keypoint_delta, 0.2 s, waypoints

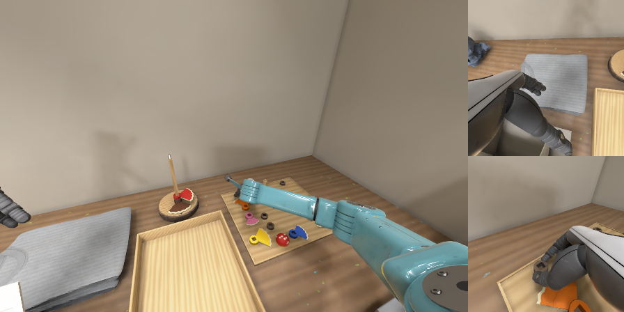R 21 508 605, -46 79 40, 62 -3 78, 11, tips 15 28 124, 15 65 125, 6 44 69. L -389 247 227, 50 86 -2, 78 -47 -41, 96, tips 15 12 123, 21 -106 124, 4 -106 125. Base. Head -36 28. Camera 531, 0 47 88, 100 0 0

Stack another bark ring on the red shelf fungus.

R482418495505499509491500492t500503500i500498500m500500497 L500500502499500496500500497 B500500500 E502501
